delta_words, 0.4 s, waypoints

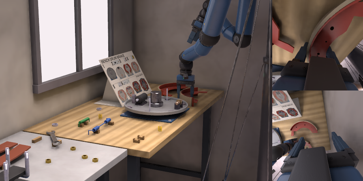R 340 321 2684, -38 91 18, 43 0 90, 94. L 277 609 2442, 0 100 -1, 96 -1 -29, 63. Base. Camera 1412, 0 23 97, 100 0 0

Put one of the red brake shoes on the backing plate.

R right 0 L left 4 up 79 near 4 ccw 4 tipleft 1 close 10 B500500500
